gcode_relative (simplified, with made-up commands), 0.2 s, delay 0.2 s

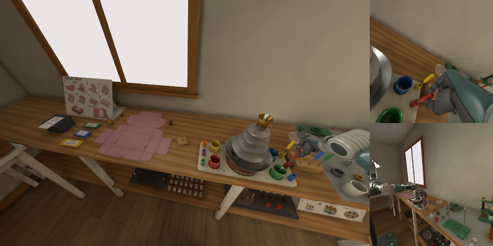R 580 -410 138, 4 0 -100, 97 -23 4, 2, tips 15 32 124, 16 56 126, 7 44 66, -10 42 59, -22 40 54. Base. Camera 134 14 610, 73 18 -66, 23 -97 0

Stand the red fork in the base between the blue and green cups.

G91 G1 X0.3 Y-0.2 Z-0.3 A0.0 B0.0 C0.0 S6.8
M100 (thumb) -0.1 -2.1 0.3
M100 (index) -0.1 2.2 0.3
M100 (little) 0.9 -0.1 0.0
